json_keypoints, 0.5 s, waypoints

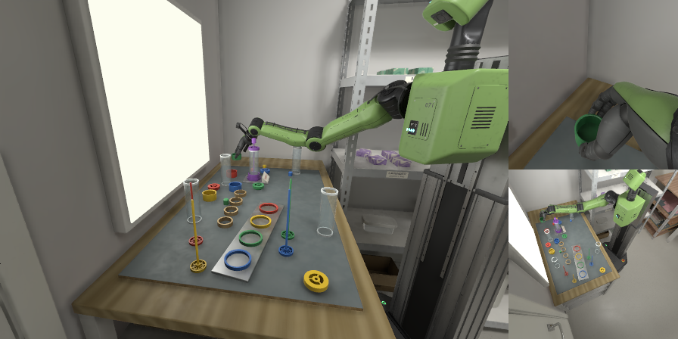R 593 -637 89, 46 -8 -88, -16 -99 1, 48, tips 15 15 124, 24 78 126, 6 78 125, -10 41 58. Base. Camera 682 575 412, -14 -94 -32, -99 15 0
{"arm": {"points": [537.6, -627.3, 194.9, 598.8, -603.4, 88.8, 587.8, -670.6, 89.2], "thumb": [15.4, 14.6, 124.3], "index": [23.7, 77.7, 125.6], "middle": [6.0, 77.5, 125.3], "ring": [-10.1, 40.9, 57.9]}, "base": [0.0, 0.0, 0.000]}

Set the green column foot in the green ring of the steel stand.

{"arm": {"points": [502.2, -586.1, 219.6, 561.8, -576.0, 112.6, 547.1, -627.2, 112.8], "thumb": [16.2, 31.7, 121.4], "index": [22.8, 68.3, 124.5], "middle": [5.9, 68.2, 123.3], "ring": [-10.1, 42.5, 56.0]}, "base": [0.1, 0.0, 0.000]}
